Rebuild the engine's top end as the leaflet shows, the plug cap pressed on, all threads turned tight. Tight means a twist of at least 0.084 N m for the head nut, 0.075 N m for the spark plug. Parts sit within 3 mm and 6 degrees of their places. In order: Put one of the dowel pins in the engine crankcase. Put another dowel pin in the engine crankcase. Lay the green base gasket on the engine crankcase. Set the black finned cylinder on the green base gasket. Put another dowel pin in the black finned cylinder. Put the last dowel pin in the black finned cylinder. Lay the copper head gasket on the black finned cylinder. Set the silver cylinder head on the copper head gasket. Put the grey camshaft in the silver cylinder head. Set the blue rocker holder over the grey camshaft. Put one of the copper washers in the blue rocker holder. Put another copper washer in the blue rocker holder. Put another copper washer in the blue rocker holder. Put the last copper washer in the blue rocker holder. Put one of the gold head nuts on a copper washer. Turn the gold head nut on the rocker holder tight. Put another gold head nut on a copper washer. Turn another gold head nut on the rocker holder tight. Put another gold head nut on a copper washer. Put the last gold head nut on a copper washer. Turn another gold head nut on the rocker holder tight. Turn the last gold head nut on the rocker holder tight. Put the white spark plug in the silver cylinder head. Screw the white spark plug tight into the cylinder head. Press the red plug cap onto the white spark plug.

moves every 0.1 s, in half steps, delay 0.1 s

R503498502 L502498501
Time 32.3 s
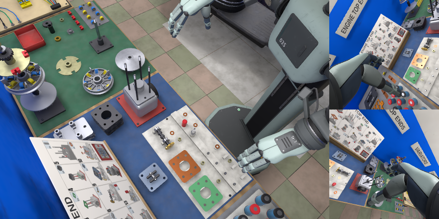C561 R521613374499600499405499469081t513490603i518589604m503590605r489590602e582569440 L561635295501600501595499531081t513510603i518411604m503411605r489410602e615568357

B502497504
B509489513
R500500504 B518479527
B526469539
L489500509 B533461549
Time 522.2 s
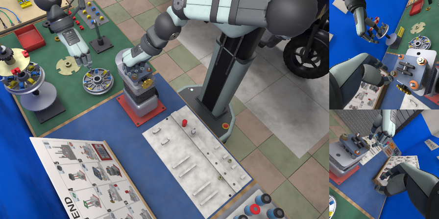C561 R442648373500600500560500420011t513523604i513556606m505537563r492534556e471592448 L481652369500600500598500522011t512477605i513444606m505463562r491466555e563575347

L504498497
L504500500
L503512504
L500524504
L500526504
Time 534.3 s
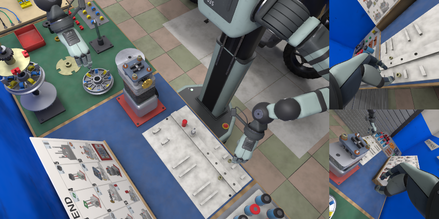C561 R442648372500600500560500420011t513523604i513556606m505537563r492534556e471593448 L571706317500600501540499591014t513479604i513442605m505463562r491466555e648640349

L501514503500528500500
L500516500500532500500
L500516500499534502500e510514521
L500516500499534502500e507512517
L500516500499532502500e503502506
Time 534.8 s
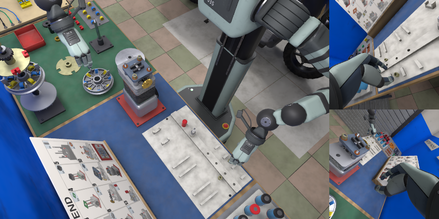C561 R443648372500600500560500420011t513523604i513556606m505537563r492534556e471593448 L571710316500600501563500578014t513479604i513442605m505463562r491466555e652644356

L499516502500530500500e499498497
L501522503500524500500
L499524502500514500500
L501526503500506500500
L501522503
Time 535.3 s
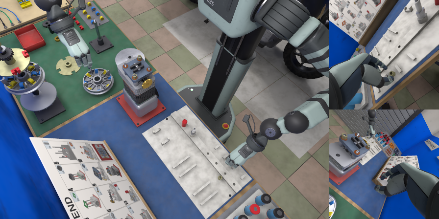C561 R443648372500600500560500420011t513523604i513556606m505537563r492534556e471593448 L570716316500600501579500561014t513479604i513442605m505463562r491466555e652645356

L501514503
hold
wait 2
Lt500497500i500503500
Lt500494500i500507500
Lt500491500i500505500
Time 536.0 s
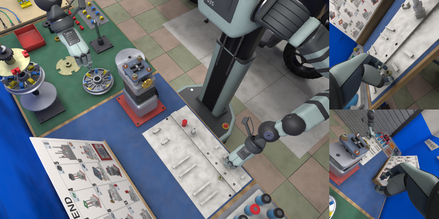C561 R442648372500600500560500420011t513523604i513556606m505537563r492534556e471593448 L570719316500600501580500561013t513479604i513442605m505463562r491466555e651646356

Lt500497500i500505500
Lt500497500i500505500
Li500503500
Lt501494499i501506498m500500499r500500499
Lt501490497i502510496m500500497r500500497
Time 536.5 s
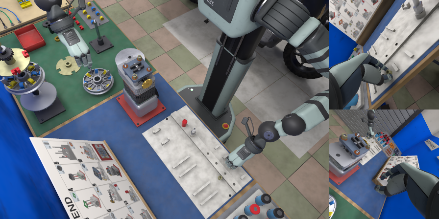C561 R442648372500600500560500420011t513523604i513556606m505537563r492534556e471593448 L570719316500600501580500561004t513473604i513449606m505463562r491466555e651646356

L501496503t501489496i502510496
L501488503t501488496i502511496m500500497
L501484503m500500497r500500498
L501484503t501489497r500500498
L501488503m500500497r500500498
